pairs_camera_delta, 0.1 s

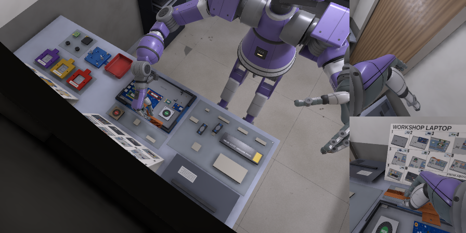R -118 -4 1141, 42 67 61, -59 71 -37, 1, tips 15 35 124, 16 57 125, 6 44 63, -10 42 56. L 318 18 553, -91 41 10, -34 -86 38, 96, tips 15 12 123, 21 -106 124, 4 -106 125, -13 -107 122. Base. Camera 1089, -3 -44 -90

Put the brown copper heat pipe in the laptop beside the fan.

R: position x=+17 y=-24 z=+25 rotation rx=-0.4 ry=+1.5 rz=-0.2 grip=-1 thumb thumb_x=+1 thumb_y=+10 thumb_z=-3 index index_x=+1 index_y=-10 index_z=-3 middle middle_x=+0 middle_y=+0 middle_z=+0 ring ring_x=+0 ring_y=+0 ring_z=+0 | L: position x=+0 y=+0 z=+0 rotation rx=+0.0 ry=+0.0 rz=-0.1 | base forward=+0 left=+0 turn_left=+0.0
